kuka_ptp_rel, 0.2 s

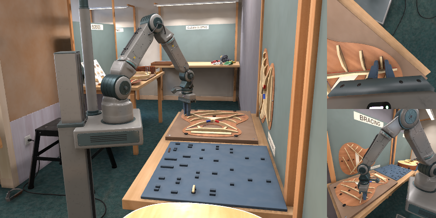R joints -45 37 -12 112 14 32 -3, 444 271 34, 0 0 -100, -44 90 0, 18. Torso joints 564. Base. Camera 134 -1399 482, 10 97 -24, 99 -11 -3

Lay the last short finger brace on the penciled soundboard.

PTP_REL {A1 -1.81, A2 -2.49, A3 -2.39, A4 0.07, A5 0.69, A6 2.75, A7 -0.71}
SET_torso({t1 -1.0})
